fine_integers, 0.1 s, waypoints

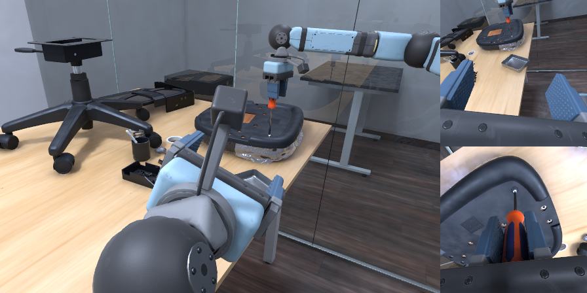R 668 -486 234, -3 1 -100, 25 97 0, 29. L 480 181 319, 21 -97 -7, -91 -17 -38, 94. Camera 338 455 492, 45 -79 -42, -86 -50 2
66767,-48646,23394,-3870,-30885,-29,2926,47986,18104,31936,12373,-14738,15913,9400

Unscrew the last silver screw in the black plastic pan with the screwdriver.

66958,-49484,22902,5550,-30702,24,1979,48090,18023,31835,12385,-14736,15902,9400
